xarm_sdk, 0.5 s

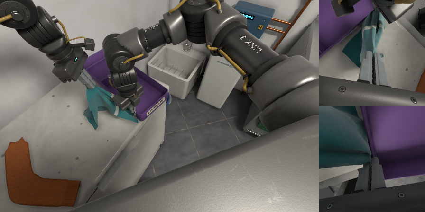R 483 -34 927, 1 1 -100, 49 -87 -1, 2. L 532 80 1078, -10 -22 -97, -92 39 0, 2. Base. Camera 115 -24 1492, 51 -18 -84, -34 -94 0
right.set_servo_cartesian([482.6, -33.8, 927.1, -179.5, -0.6, 29.5])
right.set_gripper_position(18)
left.set_servo_cartesian([531.7, 79.6, 1077.8, 179.9, -14.1, -113.2])
left.set_gripper_position(17)
base.move(0.0, 0.0, 0.0)

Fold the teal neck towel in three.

right.set_servo_cartesian([481.3, -37.5, 920.8, -179.9, 0.2, 29.5])
right.set_gripper_position(0)
left.set_servo_cartesian([537.9, 78.8, 1096.2, 180.0, -14.0, -113.1])
left.set_gripper_position(0)
base.move(-0.1, 0.0, 0.0)
